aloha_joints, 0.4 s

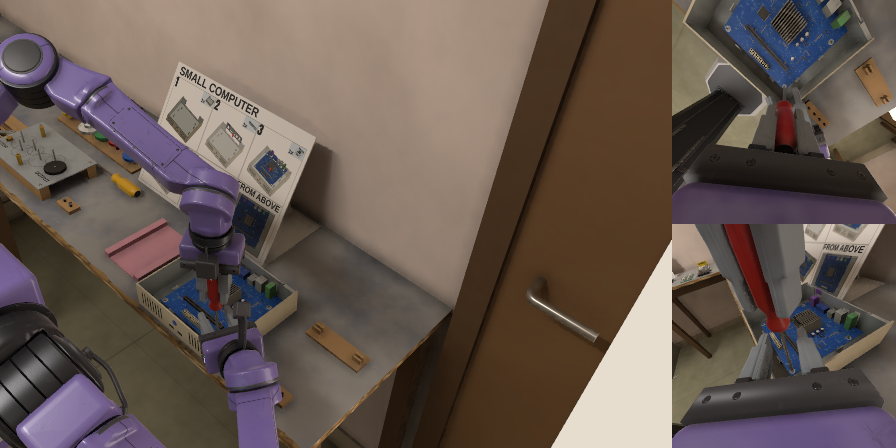R joints 14 73 129 125 137 17 -96, 414 -110 89, 39 87 -31, 91 -41 -1, 36. L joints 113 -4 68 86 93 83 92, 413 -113 158, -1 0 -100, 57 -82 0, 24. Torso joints 754. Base. Camera -56 -701 974, 60 45 -66, 65 -75 8
[1.970, -0.072, 1.184, 1.504, 1.622, 1.441, 1.608, 0.25, 0.244, 1.277, 2.253, 2.184, 2.391, 0.292, -1.667, 0.39, 0.754, 0.000, 0.000, 0.000]

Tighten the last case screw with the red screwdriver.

[1.968, -0.087, 1.187, 1.493, 1.621, 1.446, 1.611, 0.12, 0.244, 1.277, 2.252, 2.184, 2.390, 0.292, -1.667, 0.39, 0.754, 0.000, 0.000, 0.000]
